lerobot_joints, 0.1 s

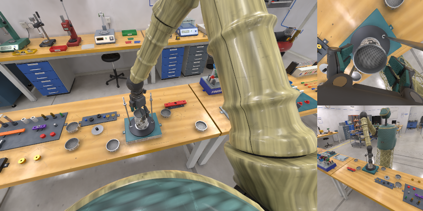R joints 134 1 22 113 -36 -29 106, 654 -42 177, -1 0 -100, -85 -52 1, 94. Torso joints 712. Base. Head -15 46. Camera 128 -21 781, 67 -18 -72, -26 -97 0
{"j1.pos": 133.7, "j2.pos": 1.4, "j3.pos": 22.4, "j4.pos": 112.5, "j5.pos": -36.3, "j6.pos": -29.1, "j7.pos": 106.2, "grip.pos": 84, "t1.pos": 711.8, "forward.pos": 0.0, "left.pos": 0.0, "turn_left.pos": 0.0, "pan.pos": -15.1, "tilt.pos": 46.2}

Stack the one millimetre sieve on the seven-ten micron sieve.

{"j1.pos": 135.6, "j2.pos": 2.7, "j3.pos": 23.5, "j4.pos": 112.9, "j5.pos": -36.1, "j6.pos": -31.2, "j7.pos": 106.0, "grip.pos": 84, "t1.pos": 712.7, "forward.pos": 0.0, "left.pos": 0.0, "turn_left.pos": 0.0, "pan.pos": -15.1, "tilt.pos": 46.2}
